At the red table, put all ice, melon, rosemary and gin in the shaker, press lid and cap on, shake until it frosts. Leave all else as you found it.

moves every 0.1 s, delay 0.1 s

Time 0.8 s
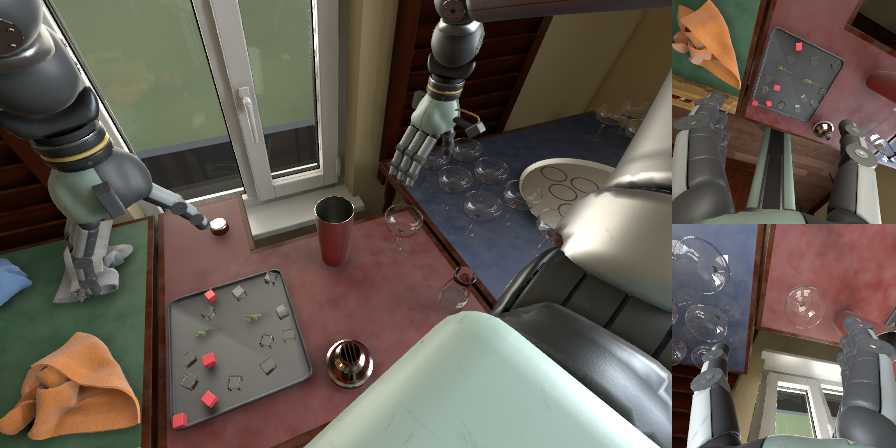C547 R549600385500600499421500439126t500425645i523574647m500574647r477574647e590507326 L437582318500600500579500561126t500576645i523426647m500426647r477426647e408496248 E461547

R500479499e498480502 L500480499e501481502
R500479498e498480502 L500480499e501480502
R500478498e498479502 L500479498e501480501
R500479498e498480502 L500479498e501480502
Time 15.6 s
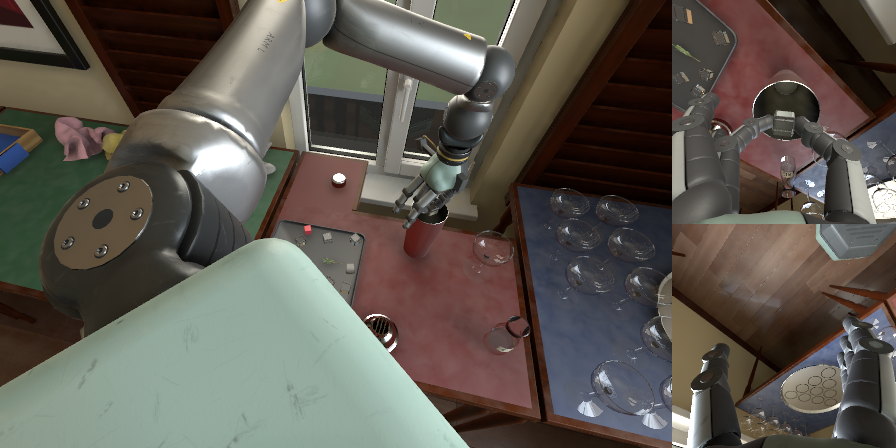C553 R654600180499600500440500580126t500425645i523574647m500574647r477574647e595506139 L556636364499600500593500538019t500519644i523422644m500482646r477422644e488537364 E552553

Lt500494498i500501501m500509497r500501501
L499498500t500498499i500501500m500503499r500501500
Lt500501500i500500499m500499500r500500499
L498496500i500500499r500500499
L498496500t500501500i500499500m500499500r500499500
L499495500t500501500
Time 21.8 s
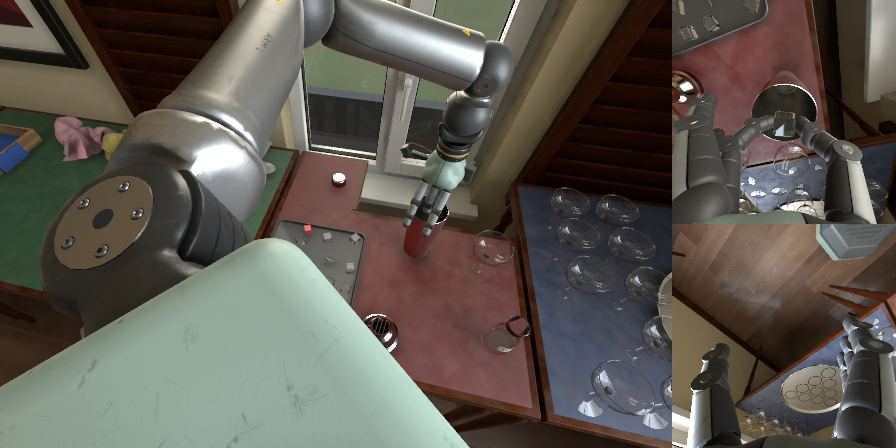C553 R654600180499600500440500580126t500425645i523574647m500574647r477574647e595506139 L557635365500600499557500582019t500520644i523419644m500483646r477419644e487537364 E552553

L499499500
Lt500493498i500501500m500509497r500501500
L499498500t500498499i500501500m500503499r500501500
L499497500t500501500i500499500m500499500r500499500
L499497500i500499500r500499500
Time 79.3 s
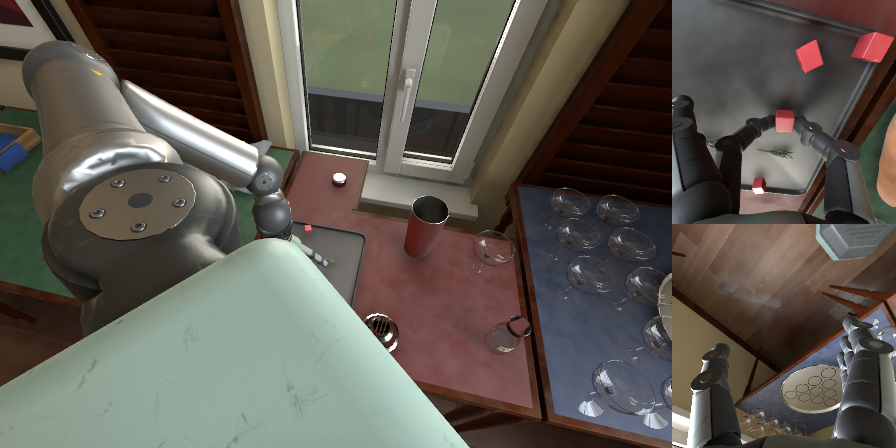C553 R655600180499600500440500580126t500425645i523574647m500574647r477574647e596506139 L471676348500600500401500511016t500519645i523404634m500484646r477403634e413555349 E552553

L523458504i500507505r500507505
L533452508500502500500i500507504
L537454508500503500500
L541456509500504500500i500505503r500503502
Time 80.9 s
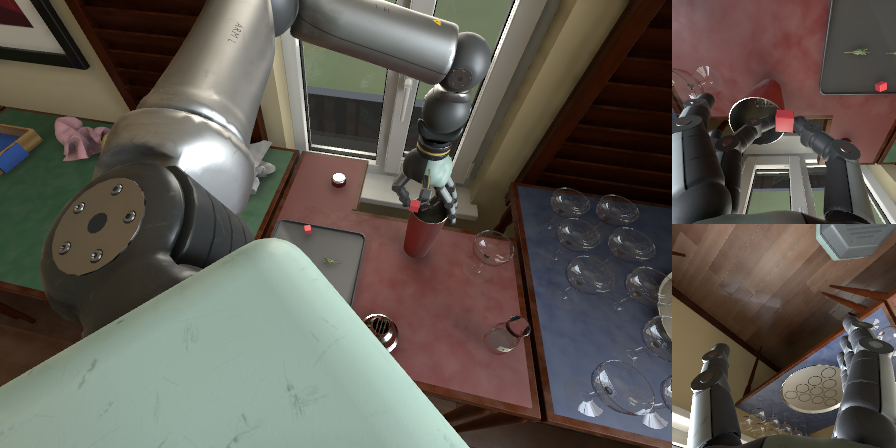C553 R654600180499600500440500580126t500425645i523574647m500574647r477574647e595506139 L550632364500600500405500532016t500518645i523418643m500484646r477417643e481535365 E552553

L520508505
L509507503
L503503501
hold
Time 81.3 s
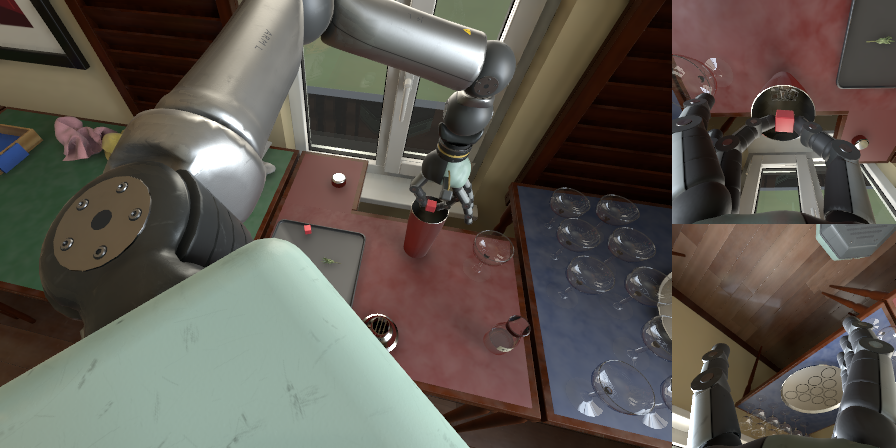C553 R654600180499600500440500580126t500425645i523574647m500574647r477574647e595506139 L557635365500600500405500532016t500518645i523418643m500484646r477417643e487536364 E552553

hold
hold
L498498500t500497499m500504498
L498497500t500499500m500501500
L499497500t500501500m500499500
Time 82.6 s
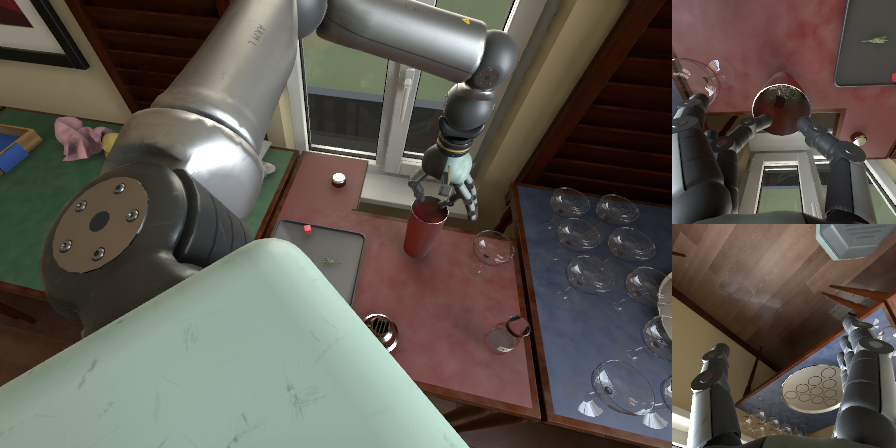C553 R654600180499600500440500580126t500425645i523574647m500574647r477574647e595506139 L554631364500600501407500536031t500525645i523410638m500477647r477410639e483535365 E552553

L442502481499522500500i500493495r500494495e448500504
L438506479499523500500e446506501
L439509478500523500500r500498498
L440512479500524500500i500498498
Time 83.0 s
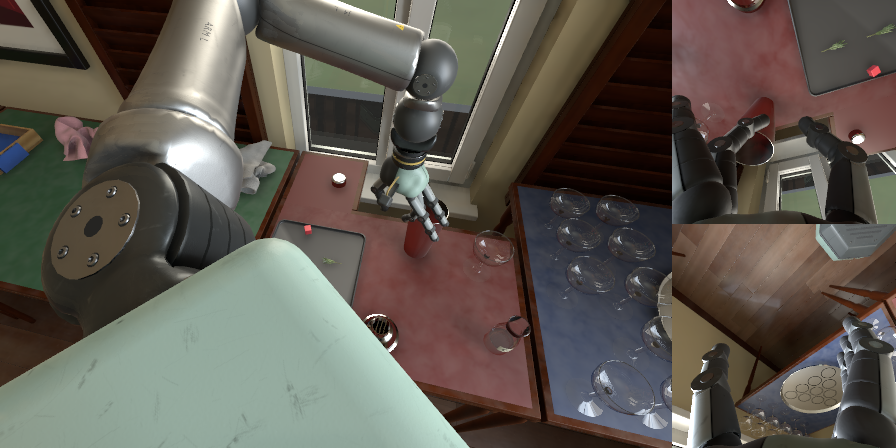C553 R655600180499600500440500580126t500425645i523574647m500574647r477574647e596506139 L528633356501600500425500566033t500526645i523399631m500475647r477399630e456537366 E552553

L441516479499524500500r500499499
L443520479499523500500r500497497
L442523479500523500500
L444525480500523500500r500497497
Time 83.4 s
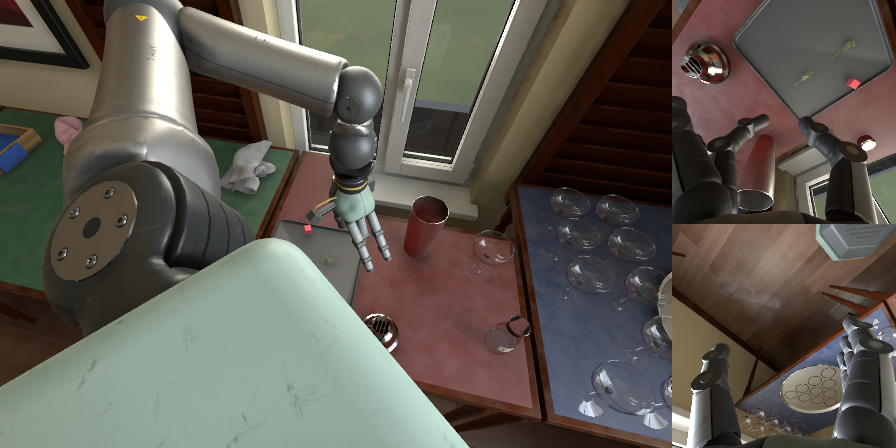C553 R655600180499600500440500580126t500425645i523574647m500574647r477574647e596506139 L502640347501600500453501588033t500526645i523398629m500475647r477400631e430548360 E552553

L445527480500523501500
Re502500502 L445528480500523501500r500497497e451513465
L445529481500524500500e450503459
L440530481500526500500e449496451
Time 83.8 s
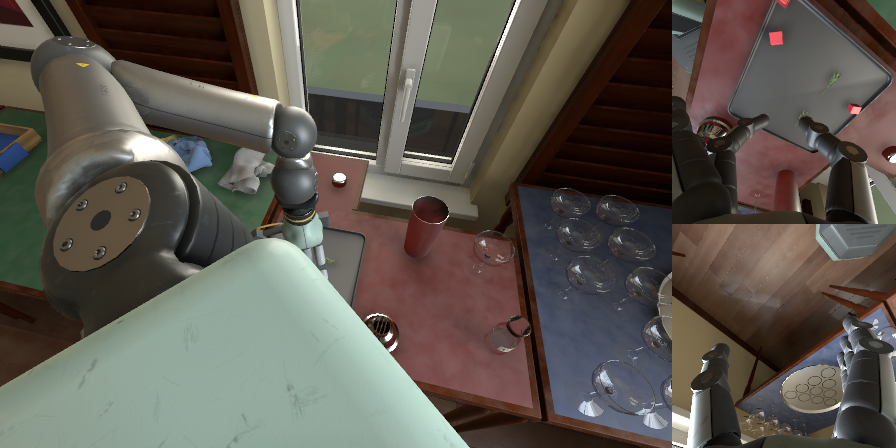C553 R655600180499600500440500580126t500425645i523574647m500574647r477574647e596506139 L480653339501600499485501599033t500526645i523398629m500475647r477400631e408555345 E552553

L444527481501523500500e457495450
L452524483501520500500
L463519487500517500500
L473514490500513500500
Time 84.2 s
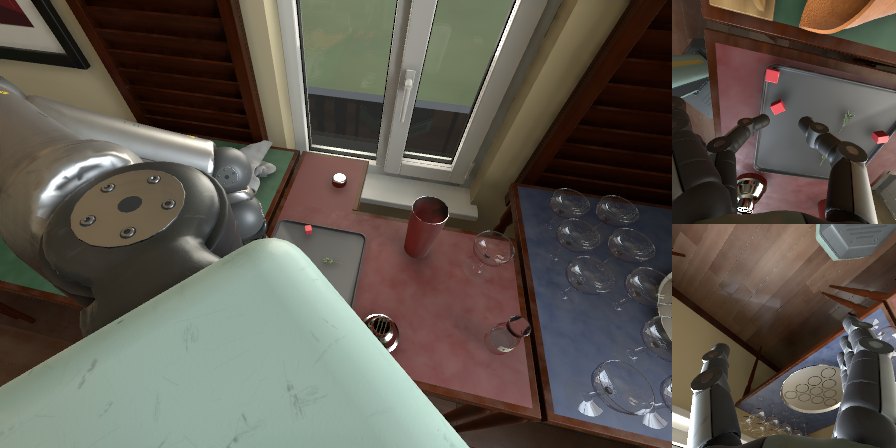C553 R655600180499600500440500580126t500425645i523574647m500574647r477574647e597506140 L457665332500600500518500598033t500526645i523398629m500475647r477400631e393552326 E552553

L482510493500508500500
L491504496500504500500
L496501498e496503494
Le498503496
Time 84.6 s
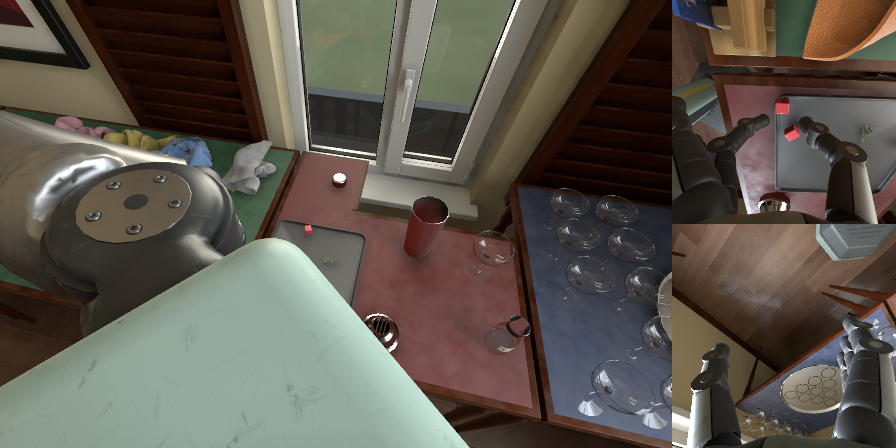C553 R655600181499600500440500580126t500425645i523574647m500574647r477574647e597506140 L450668330500600500528500596033t500526645i523398629m500475647r477400631e390551321 E552553

hold
hold
L500514499500498500500t500498500m500503500r500498498e508499515
L500526498500495499500t500495500m500506500e516495530
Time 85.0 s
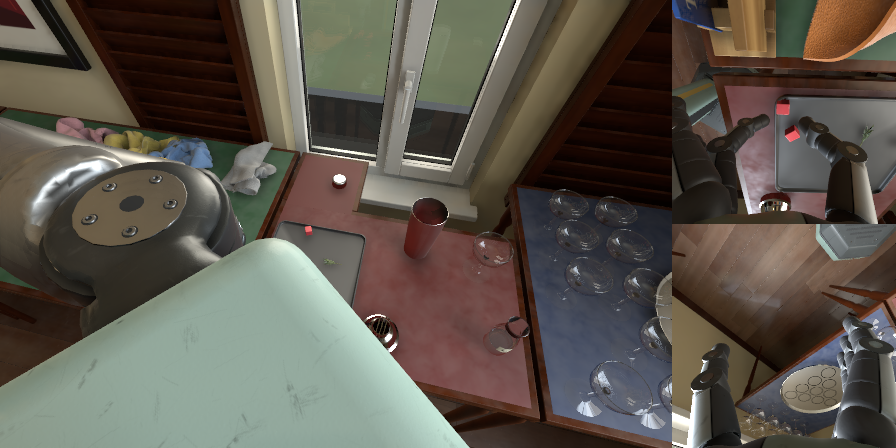C553 R655601181499600500440500580126t500425645i523574647m500574647r477574647e597506140 L450670330500600500528500596033t500526645i523398629m500475647r477400631e391553323 E552553

L499527498e519495533
L499520499500499500500t500495500m500506500e516500525
L499510499t500495500m500506500e509500514
L499503499t500495500m500501500
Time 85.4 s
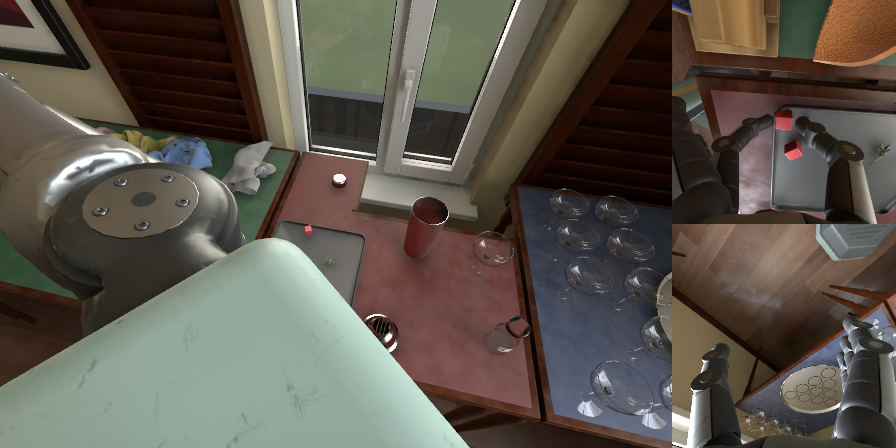C553 R655601180499600500440500580126t500425645i523574647m500574647r477574647e597506139 L450680329500600500524500597024t500522645i523398629m500480647r477400632e398551334 E552553

Lt500495500
Lt500495500
Lt500495500
L500498500t500495500e503497504
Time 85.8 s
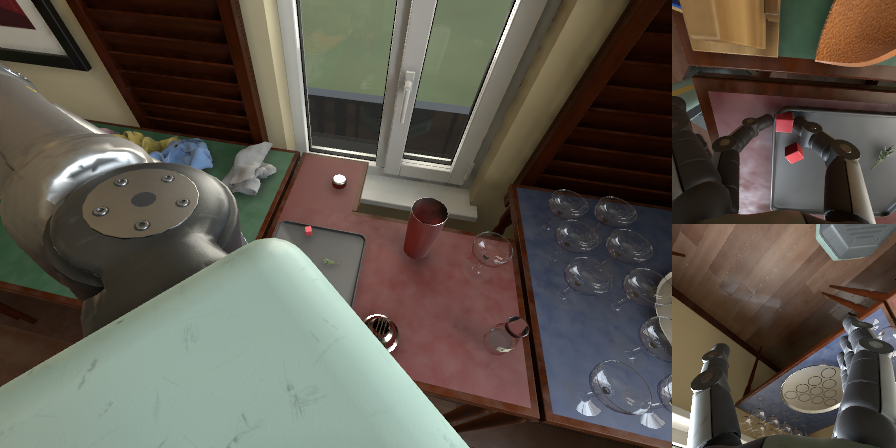C553 R655601181499600500440500580126t500425645i523574647m500574647r477574647e597507140 L450681330500600500524500597021t500518645i523398629m500480647r477400632e398552334 E552553

L504488501t500498499m500506498e503492504
L511476504t500496498i500504504m500511496r500499499e503488504
L524467509t500495498i500506505m500511497r500503502e507492509
L538462513i500506505r500505504
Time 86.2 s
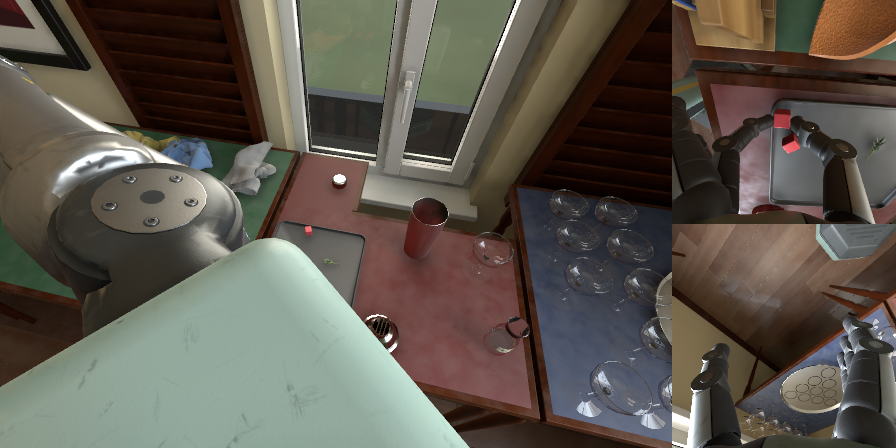C553 R655601180499600500440500580126t500425645i523574647m500574647r477574647e597507139 L454674331500600500524500597015t500516645i523399630m500483646r477401632e400548336 E552553

L546463517t500494498i500506505m500507498r500505504
L550466519i500506505r500502502
L551469519i500507505r500501501
L552470519i500505503
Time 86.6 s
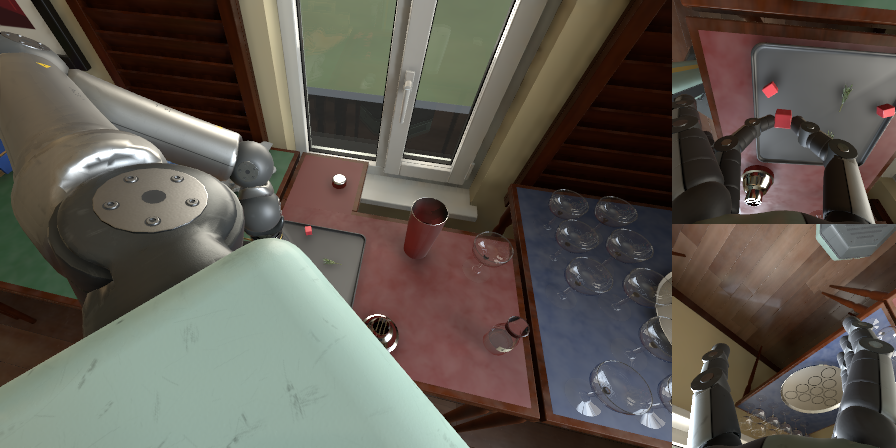C553 R655601180499600500440500580126t500425645i523574647m500574647r477574647e597507139 L474658337501600500524500597015t500516645i523406636m500483647r477408638e411552348 E552553

L551470519
L552470519i500503502
L552472518i500505503e550499528
L553473518e552491525
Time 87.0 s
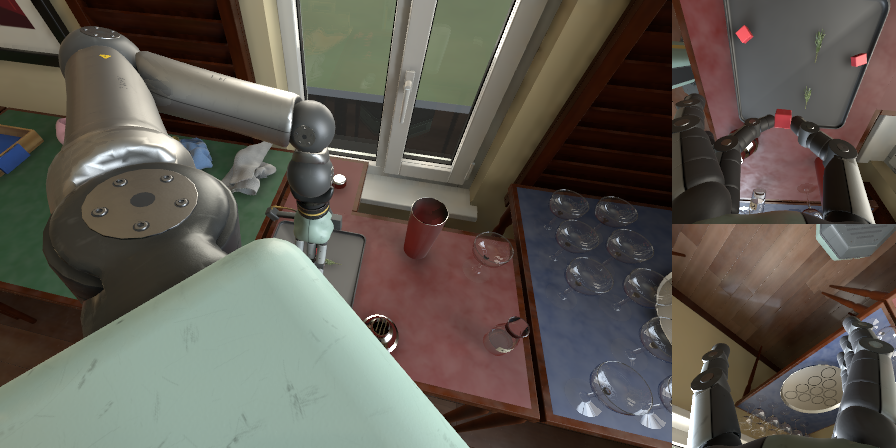C553 R655601180499600500440500580126t500425645i523574647m500574647r477574647e597507139 L497645345501600499524500597015t500515645i523411639m500483647r477409638e431553360 E552553

L553476519e553483520
Re501498501 L554479519i500503501e556474516
L555484519e557468511
L556488520i500503501e558467505
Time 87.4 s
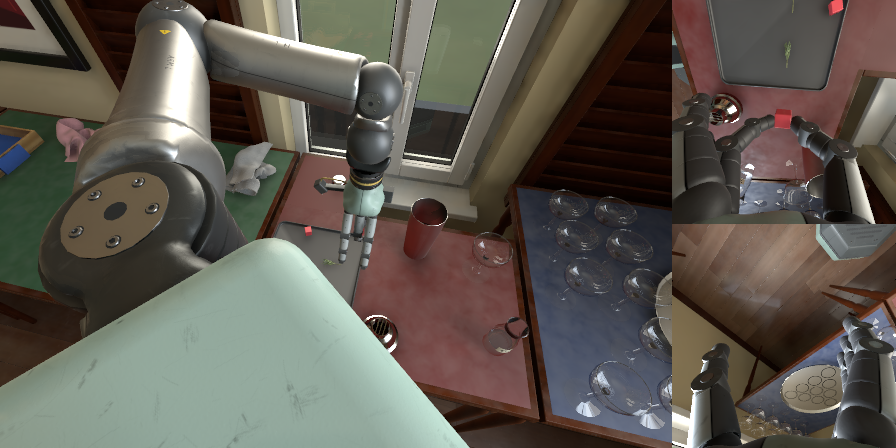C553 R655601180499600500440500580126t500425645i523574647m500574647r477574647e596507139 L521636353500600499524500597015t500515645i523416642m500483647r477409638e455543367 E552553

L557492521e560474500
L557496521
L548502518
L538505514
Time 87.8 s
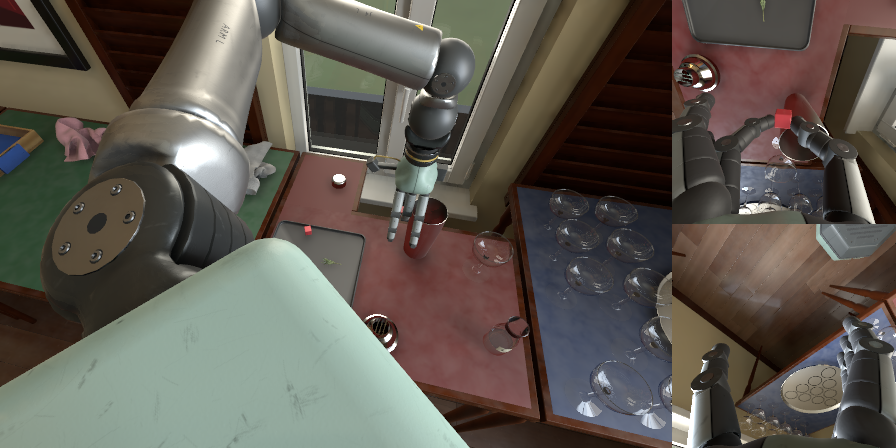C553 R655601180499600500440500580126t500425645i523574647m500574647r477574647e596506139 L543632361500600500524500597015t500515645i523418643m500483647r477409638e474536366 E552553

L525508509
L514509505
L505506502
L501502501
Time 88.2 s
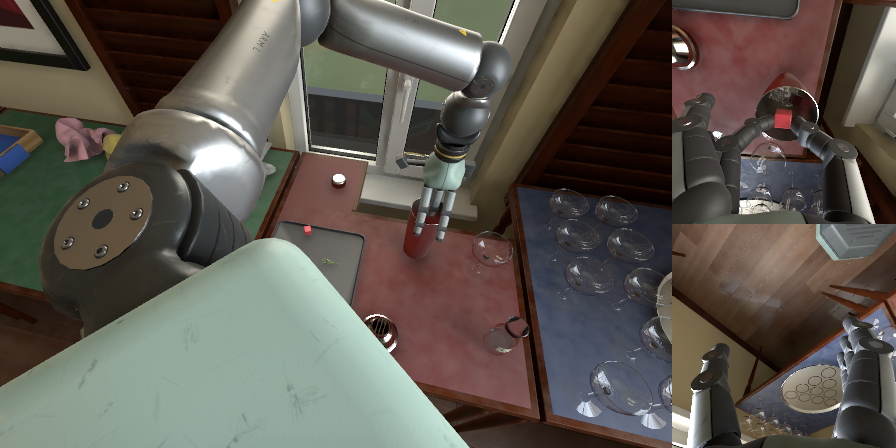C553 R654601180499600500440500580126t500425645i523574647m500574647r477574647e596506139 L556636365500600499524501597015t500515645i523418643m500483647r477409638e486538365 E552553

hold
hold
L498498500t500496498m500506498
L499497500t500499500m500502500
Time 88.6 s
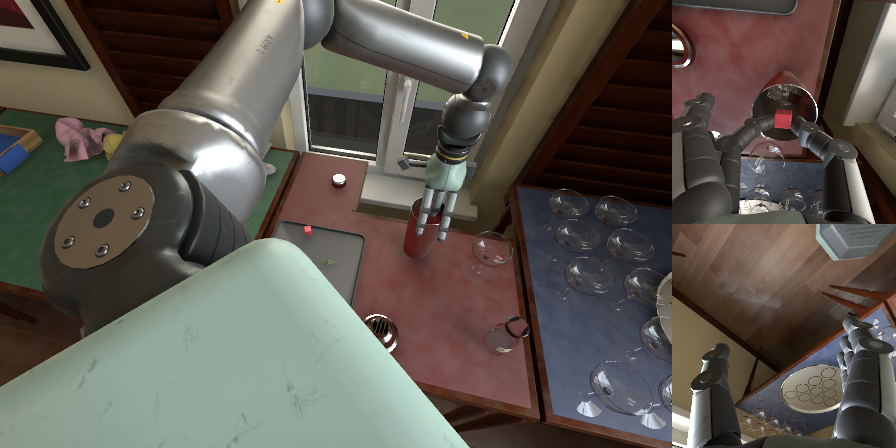C553 R654601180499600500440500580126t500425645i523574647m500574647r477574647e596506139 L557636365500600500524500597015t500515645i523418643m500483647r477409638e487538365 E552553

L499496499t500501500m500499500
L499496499
L498495500t500501500m500499500
L499495500t500501500
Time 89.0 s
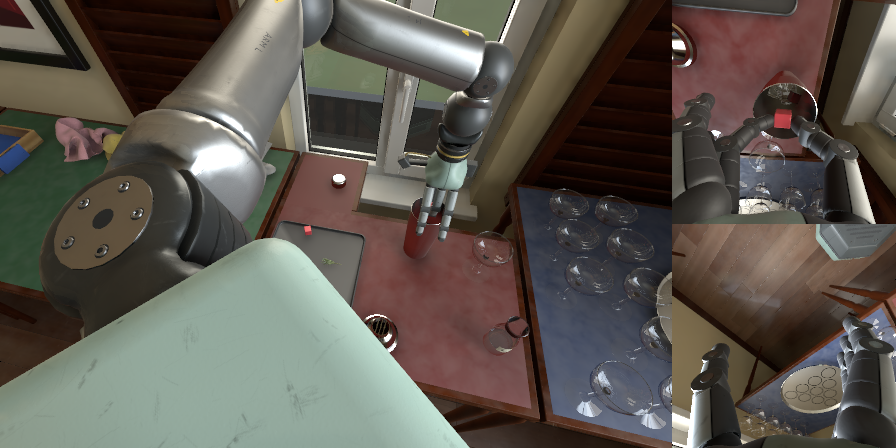C553 R654601180499600500440500580126t500425645i523574647m500574647r477574647e596506139 L557634365500600500524500597018t500517645i523418643m500481647r477409638e486537365 E552553

L499493500t500504500m500497500
L496493499500501500500t500508500i500493496m500494500r500496497
L483495494500504500500t500509500i500488493m500493500r500494496
L467498488499508500500i500487492m500495500r500495496e474497504
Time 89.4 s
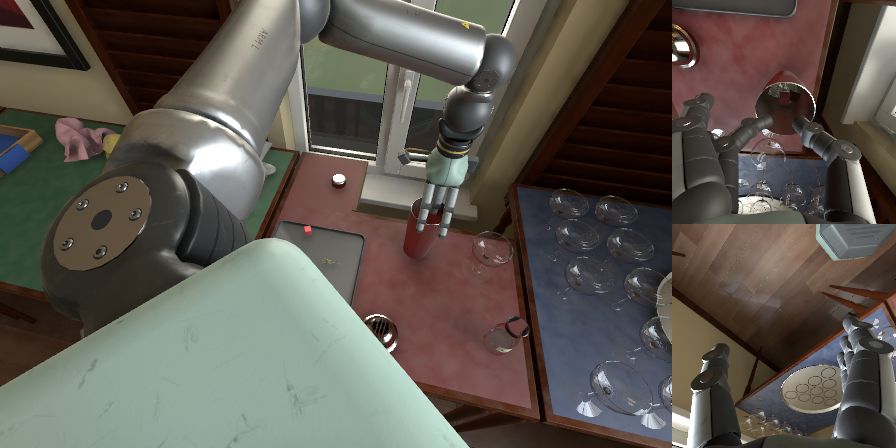C553 R654601180499600500440500580126t500425645i523574647m500574647r477574647e595506139 L554632364500600500526500596028t500522645i523413640m500477647r477407637e483536365 E552553

L452501482498511501500i500489493m500498500r500495496e461498505
L442505478498514501500i500491493r500493494e453503504
L438509476498516501500i500492494
L439513476497516501500
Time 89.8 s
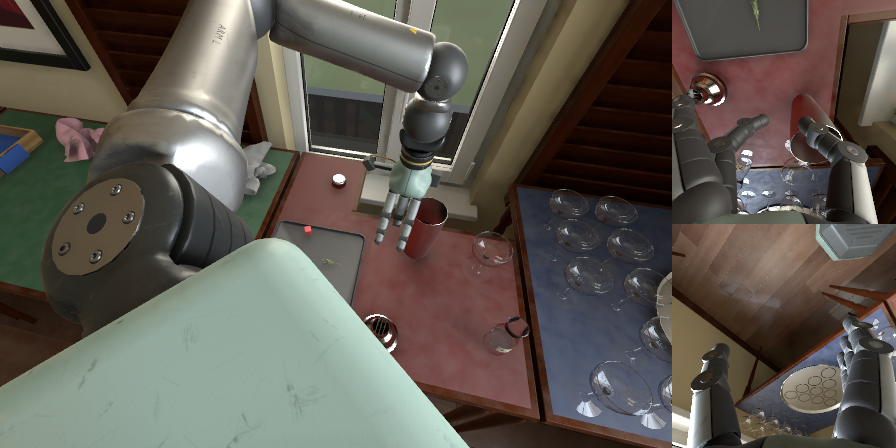C553 R654601180499600500440500580126t500425645i523574647m500574647r477574647e596506139 L531635356499600498545502589034t500526645i523401632m500475647r477400631e463537367 E552553

L441517477497515501500
L441521477498515502500r500499499
L444524478498515502500
L446527478498515502500e461516489
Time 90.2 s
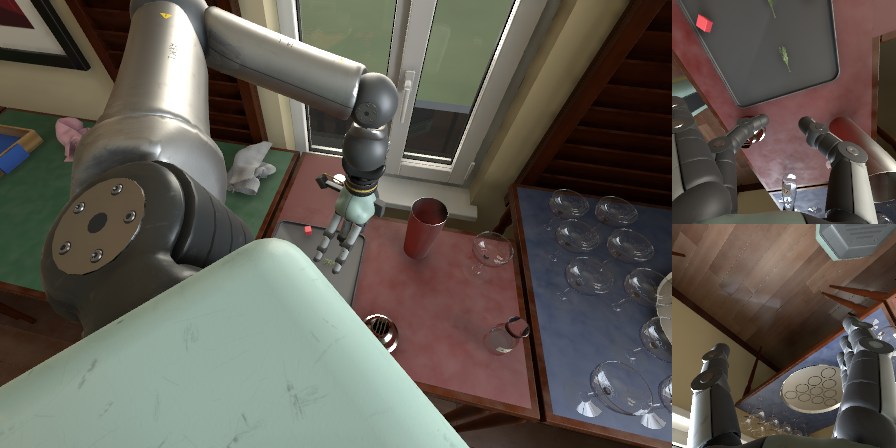C553 R655601180499600500440500580126t500425645i523574647m500574647r477574647e596506139 L506644347496600495564506576034t500526645i523397629m500475647r477398630e442546364 E552553

L447529478498515501500
L447530479498515501500
L446531479499515502500
L447531480499515502500
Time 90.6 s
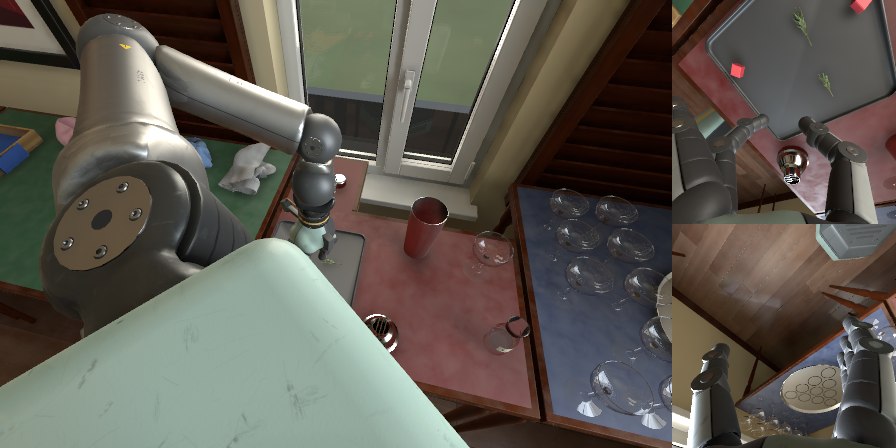C553 R655600180499600500440500580126t500425645i523574647m500574647r477574647e596506139 L486655339493600494578509562034t500526645i523397629m500475647r477398629e428551359 E552553

L454527482499513502500e470507481
L461521485499511501500e477501485
L472515489500508501500e486497491
L479511492500506501500
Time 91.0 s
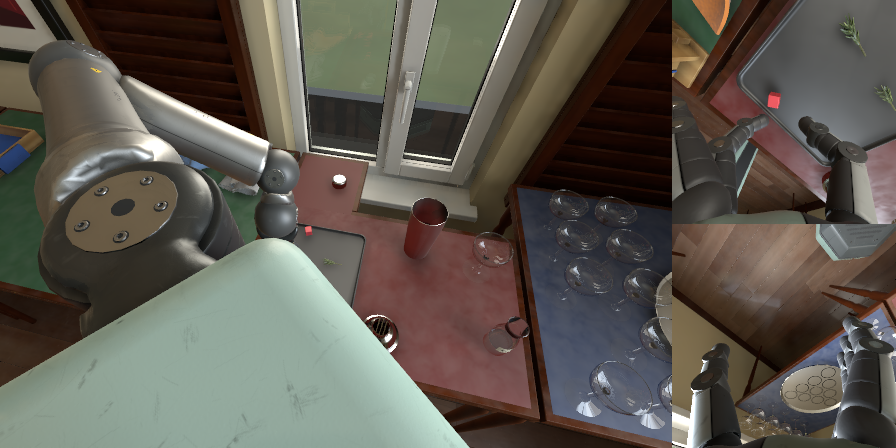C553 R655601180499600500440500580126t500425645i523574647m500574647r477574647e597506139 L466668332489599495588512546034t500526645i523397629m500475647r477398629e414555350 E552553

L489505496
L497501499
hold
hold
hold
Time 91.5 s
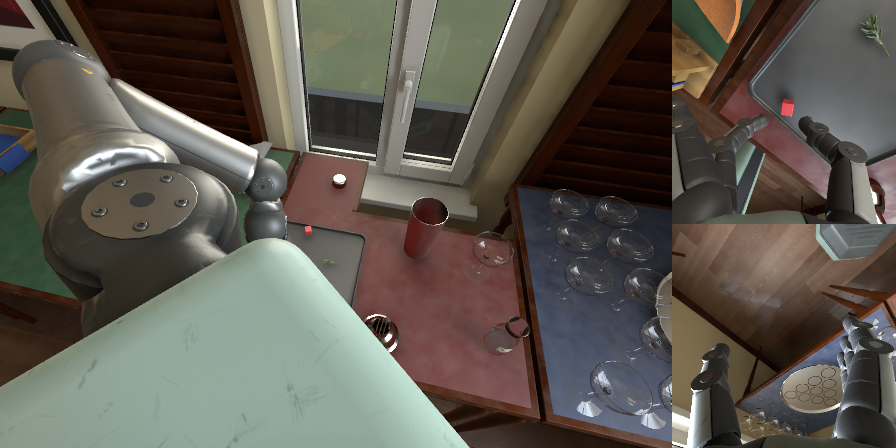C553 R655601180499600500440500580126t500425645i523574647m500574647r477574647e597506139 L464669331489599495589512543034t500526645i523397629m500475647r477398629e412554349 E552553

hold
L500500499
hold
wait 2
L499514498502503493500t500496500m500505500
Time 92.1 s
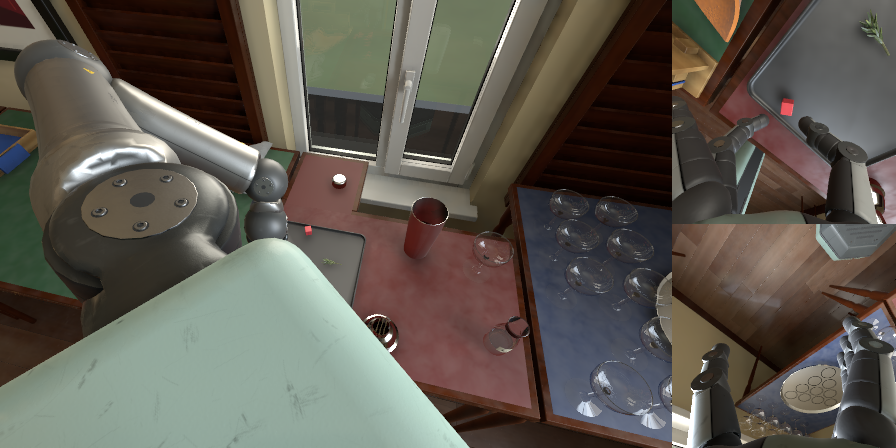C553 R655601180499600500440500580126t500425645i523574647m500574647r477574647e597506139 L464669331489599495589512543034t500526645i523397629m500475647r477398629e413554349 E552553

L497527498505506488500t500495500m500506500e487494488
L495526500505504492500t500495500m500506500e497496498
L497519501t500495500m500506500e507501507
L500511501t500495500m500506500
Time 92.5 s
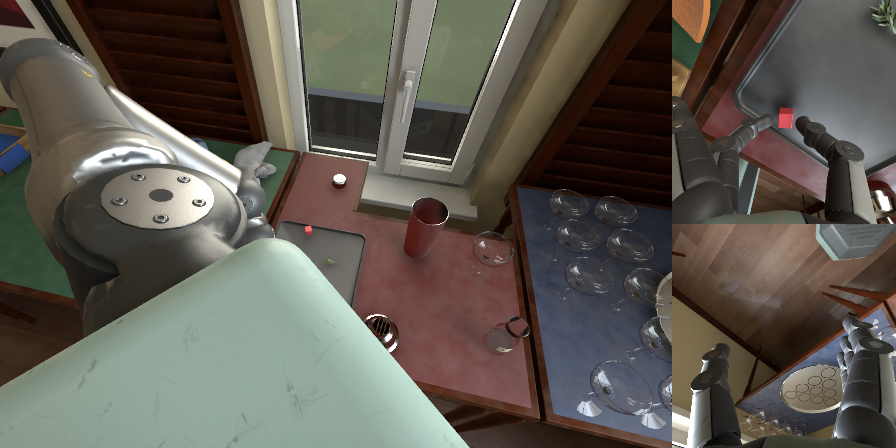C553 R655601180499600500440500580126t500425645i523574647m500574647r477574647e597506140 L464678331499600500592501539024t500522645i523397629m500480647r477398629e411553347 E552553

Lt500495500m500506500
Lt500495500m500506500
Lt500495500m500506500
Lt500498499m500504498
